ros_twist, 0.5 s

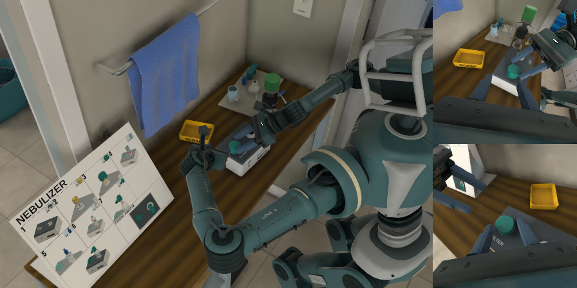R 430 198 103, 41 68 -61, 86 -51 0, 51. L 423 288 136, 43 -72 -55, -86 -52 0, 54. Base. Camera -343 854 1196, 55 -40 -74, -58 -81 1

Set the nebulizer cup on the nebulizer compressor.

right_twist: {linear: {x: -0.093, y: -0.047, z: 0.042}, angular: {x: 0.00, y: 0.00, z: 0.00}}
right_gripper: {position: 0.051}
left_twist: {linear: {x: 0.156, y: -0.159, z: 0.019}, angular: {x: 0.12, y: 0.08, z: 0.28}}
left_gripper: {position: 0.054}
cmd_vel: {linear: {x: 0.000, y: 0.000}, angular: {z: 0.000}}
